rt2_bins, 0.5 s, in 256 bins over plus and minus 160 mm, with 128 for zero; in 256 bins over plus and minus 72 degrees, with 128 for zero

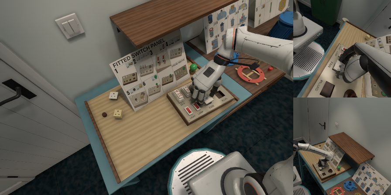R 459 -108 80, -16 -13 -98, -2 99 -13, 40, tips 22 35 177, 34 96 178, 9 96 178, -15 61 79, -31 59 72. Base. Camera 261 285 701, 49 -17 -85, -46 -89 -9

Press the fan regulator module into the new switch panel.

0 124 122 122 142 117 128 208 128 128 128 128 128 128 128 128 128 128 128 128 128 128 128 128 128 128
